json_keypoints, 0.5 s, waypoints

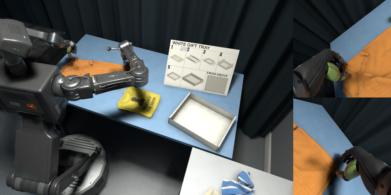R 544 -318 889, -1 0 -100, 97 22 -1, 34, tips 15 22 124, 21 71 125, 4 71 125, -12 71 122, -27 74 110. L 505 41 911, 1 0 -100, -100 8 -1, 31, tips 15 -24 125, 21 -69 126, 4 -70 125, -12 -70 122, -27 -72 109. Base. Camera -549 -674 1892, 62 11 -78, 20 -98 1
{"right": {"points": [545.1, -318.4, 1008.6, 517.5, -324.3, 888.8, 570.3, -312.1, 888.3], "thumb": [15.3, 22.1, 124.2], "index": [21.0, 71.4, 125.2], "middle": [4.1, 71.1, 125.1], "ring": [-12.4, 71.4, 121.9], "little": [-27.1, 74.2, 109.7]}, "left": {"points": [504.2, 40.5, 1031.5, 479.7, 42.8, 911.3, 530.1, 38.6, 911.6], "thumb": [14.9, -24.1, 124.6], "index": [21.0, -69.4, 125.7], "middle": [4.2, -69.8, 125.0], "ring": [-12.1, -69.8, 121.9], "little": [-27.5, -71.7, 109.4]}, "base": [0.0, 0.0, 0.000]}

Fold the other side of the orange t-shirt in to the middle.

{"right": {"points": [550.1, -321.3, 1002.5, 528.5, -325.4, 882.7, 569.7, -317.4, 882.4], "thumb": [15.9, 34.1, 121.9], "index": [21.0, 65.4, 124.1], "middle": [4.1, 67.8, 124.5], "ring": [-12.4, 68.4, 121.9], "little": [-27.1, 70.2, 109.7]}, "left": {"points": [502.5, 32.5, 1022.4, 478.8, 32.2, 901.9, 530.6, 34.2, 902.9], "thumb": [14.9, -23.1, 124.6], "index": [21.0, -69.9, 125.7], "middle": [4.1, -70.1, 124.9], "ring": [-12.1, -70.8, 121.9], "little": [-27.6, -71.8, 109.4]}, "base": [0.0, 0.2, 0.000]}
